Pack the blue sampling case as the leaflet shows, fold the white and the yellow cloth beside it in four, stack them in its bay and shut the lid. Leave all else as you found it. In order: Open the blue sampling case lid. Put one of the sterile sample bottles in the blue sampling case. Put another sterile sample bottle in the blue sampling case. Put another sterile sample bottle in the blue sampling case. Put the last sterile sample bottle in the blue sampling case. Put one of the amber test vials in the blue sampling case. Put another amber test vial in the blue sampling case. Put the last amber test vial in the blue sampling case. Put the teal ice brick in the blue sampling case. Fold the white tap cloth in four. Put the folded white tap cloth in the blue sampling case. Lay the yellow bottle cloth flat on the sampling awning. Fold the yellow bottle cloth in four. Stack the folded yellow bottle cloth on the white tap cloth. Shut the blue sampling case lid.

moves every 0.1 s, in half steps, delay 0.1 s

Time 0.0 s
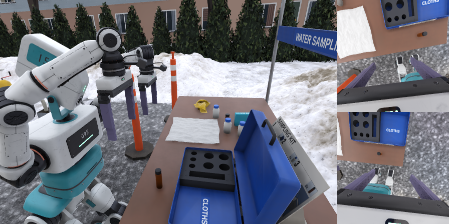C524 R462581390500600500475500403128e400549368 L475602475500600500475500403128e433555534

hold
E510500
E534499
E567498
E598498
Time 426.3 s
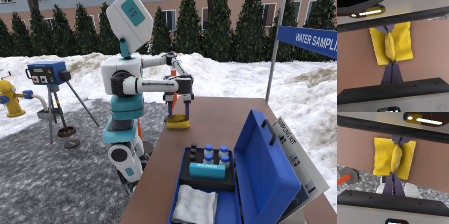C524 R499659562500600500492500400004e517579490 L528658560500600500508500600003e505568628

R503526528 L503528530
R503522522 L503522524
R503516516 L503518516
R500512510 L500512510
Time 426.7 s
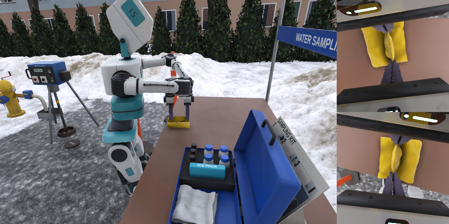C524 R500665569500600500492500400004e516583497 L529664567500600500508500600003e503571632

L500504504
hold
hold
R500500500500500500540 L500500500500500500540
R500500500500500500540 L500500500500500500540
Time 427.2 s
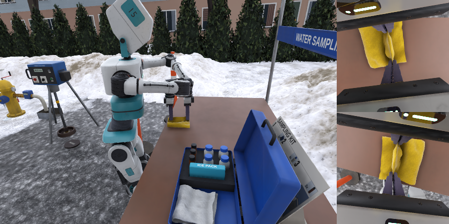C524 R500666570500600500492500400004e516584498 L529666568500600500508500600003e503572633

R500500500500500500540 L500500500500500500540
R500500500500500500540 L500500500500500500540
R500500500500500500540 L500500500500500500540
R500500500500500500539 L500500500500500500531
hold
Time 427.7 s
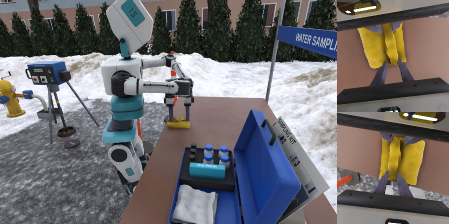C524 R500666570500600500492500400042e516584498 L529666568500600500508500600048e503572633

hold
hold
hold
hold
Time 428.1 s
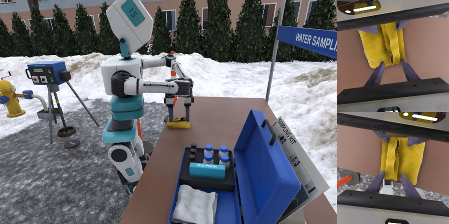C524 R500666570500600500492500400060e516584498 L529666568500600500508500600060e503572633

hold
hold
hold
R500496512 L500496510
R503490522 L501492522
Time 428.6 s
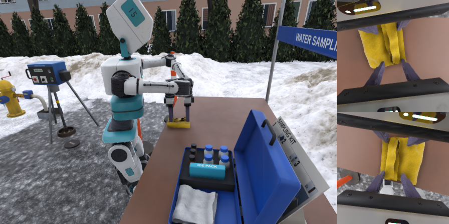C524 R500666570500600500492500400060e516584498 L529666568500600500508500600060e503572633

R503480526498500500500 L503482526
R501470524 L503472524
R501464516 L501464514
R500462504 L500462504
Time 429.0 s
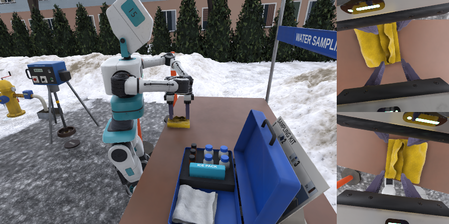C524 R500662575500600499492499400060e515582503 L530662573500600500508500600060e501569638

R500464488 L500464490
R499468478 L497470476
R499478474 L497478472e507484480
R499486476 L499484476e505484484
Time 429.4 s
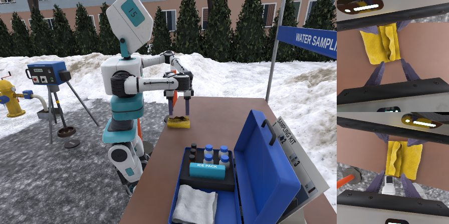C524 R500654573500600499492499400060e516578501 L529654571500600500508500600060e501566638

R499492486
L500498496
hold
hold
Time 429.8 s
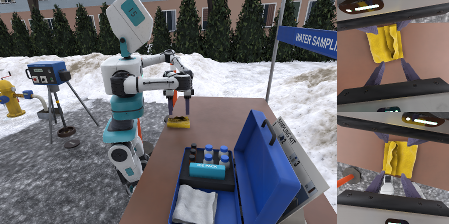C524 R500652570500600500492500400060e517576498 L529652568500600500508500600060e502564635

R500502494502500500460 L500504494500500500460
R499506486502500500460 L499508486500500500460
R499512478502500500460 L499512480502500500460
R497516476504500500500 L499516478
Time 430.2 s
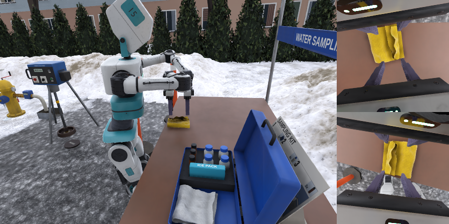C524 R500653569500600500492500400060e517577496 L529653567500600500508500600060e503564634

R497520476504500500500 L499522478504500500465
R497524478504500500463 L499526482
R497528486 L499528486
R498532490 L498530490
